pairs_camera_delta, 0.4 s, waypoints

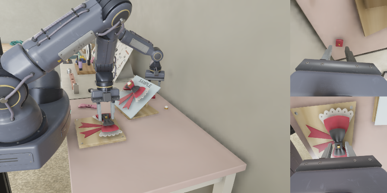R -165 87 884, 0 97 23, 93 -9 37, 42. L 53 -40 1262, -4 87 49, -100 -7 4, 42. Base. Camera 467, 5 -93 -36

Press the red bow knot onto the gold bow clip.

R: position x=+17 y=-44 z=-55 rotation rx=+0.1 ry=+0.0 rz=-0.1 | L: position x=-4 y=+32 z=+11 rotation rx=+0.0 ry=+0.0 rz=+0.1 | base forward=+0 left=+0 turn_left=+0.0
